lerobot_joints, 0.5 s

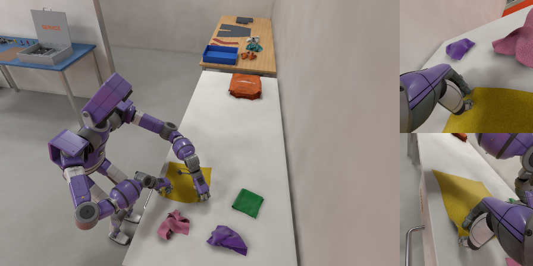R joints 99 46 -89 120 -126 50 -153, 448 -33 815, 0 0 -100, 58 81 0, 21, tips 15 28 124, 21 64 125, 4 64 125, -13 62 122. L joints 94 17 -67 66 55 -54 9, 662 0 814, 2 -1 -100, -81 59 -3, 12, tips 16 -36 122, 21 -63 124, 4 -64 124, -13 -62 121. Torso joints 371. Base. Camera 897 -719 1956, -24 71 -66, 94 34 2
{"right_j1.pos": 99.3, "right_j2.pos": 45.7, "right_j3.pos": -89.5, "right_j4.pos": 119.5, "right_j5.pos": -125.8, "right_j6.pos": 50.4, "right_j7.pos": -153.3, "right_grip.pos": 22, "right_thumb_x.pos": 14.7, "right_thumb_y.pos": 27.6, "right_thumb_z.pos": 124.2, "right_index_x.pos": 20.9, "right_index_y.pos": 63.8, "right_index_z.pos": 125.2, "right_middle_x.pos": 4.2, "right_middle_y.pos": 63.7, "right_middle_z.pos": 125.1, "right_ring_x.pos": -12.6, "right_ring_y.pos": 62.4, "right_ring_z.pos": 121.9, "left_j1.pos": 94.4, "left_j2.pos": 16.7, "left_j3.pos": -67.1, "left_j4.pos": 66.1, "left_j5.pos": 55.3, "left_j6.pos": -54.3, "left_j7.pos": 9.5, "left_grip.pos": 13, "left_thumb_x.pos": 15.9, "left_thumb_y.pos": -36.1, "left_thumb_z.pos": 122.4, "left_index_x.pos": 21.0, "left_index_y.pos": -63.2, "left_index_z.pos": 124.3, "left_middle_x.pos": 4.1, "left_middle_y.pos": -63.7, "left_middle_z.pos": 124.2, "left_ring_x.pos": -12.8, "left_ring_y.pos": -62.1, "left_ring_z.pos": 121.3, "t1.pos": 371.3, "forward.pos": 0.0, "left.pos": 0.0, "turn_left.pos": 0.0}

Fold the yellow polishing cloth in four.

{"right_j1.pos": 98.9, "right_j2.pos": 45.7, "right_j3.pos": -89.7, "right_j4.pos": 119.3, "right_j5.pos": -126.1, "right_j6.pos": 50.0, "right_j7.pos": -153.3, "right_grip.pos": 6, "right_thumb_x.pos": 16.2, "right_thumb_y.pos": 38.4, "right_thumb_z.pos": 121.5, "right_index_x.pos": 20.9, "right_index_y.pos": 57.3, "right_index_z.pos": 123.5, "right_middle_x.pos": 4.2, "right_middle_y.pos": 60.7, "right_middle_z.pos": 124.1, "right_ring_x.pos": -12.6, "right_ring_y.pos": 57.2, "right_ring_z.pos": 121.9, "left_j1.pos": 94.3, "left_j2.pos": 16.6, "left_j3.pos": -67.3, "left_j4.pos": 65.6, "left_j5.pos": 55.4, "left_j6.pos": -54.3, "left_j7.pos": 9.3, "left_grip.pos": 7, "left_thumb_x.pos": 15.9, "left_thumb_y.pos": -38.6, "left_thumb_z.pos": 121.4, "left_index_x.pos": 21.0, "left_index_y.pos": -60.6, "left_index_z.pos": 123.8, "left_middle_x.pos": 4.1, "left_middle_y.pos": -61.1, "left_middle_z.pos": 124.3, "left_ring_x.pos": -12.8, "left_ring_y.pos": -60.2, "left_ring_z.pos": 121.3, "t1.pos": 371.1, "forward.pos": 0.0, "left.pos": 0.0, "turn_left.pos": 0.0}
